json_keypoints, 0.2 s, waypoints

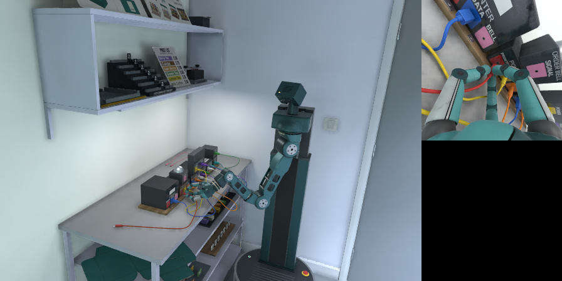R 361 -466 882, 10 -92 -38, -86 -27 44, 6, tips 0 -12 151, 9 5 151, -11 6 151. Base. Camera 1726 223 1671, -88 -37 -30, -39 92 4
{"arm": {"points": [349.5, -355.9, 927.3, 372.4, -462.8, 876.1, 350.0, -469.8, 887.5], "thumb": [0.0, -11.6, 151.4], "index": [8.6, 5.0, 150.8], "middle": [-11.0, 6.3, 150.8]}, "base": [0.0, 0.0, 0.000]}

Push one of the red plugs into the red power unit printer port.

{"arm": {"points": [350.2, -357.9, 921.4, 369.3, -468.1, 876.9, 352.1, -472.9, 886.0], "thumb": [0.0, 2.6, 143.9], "index": [-6.5, -4.1, 140.4], "middle": [5.0, -6.7, 138.8]}, "base": [-0.6, 0.0, 0.000]}
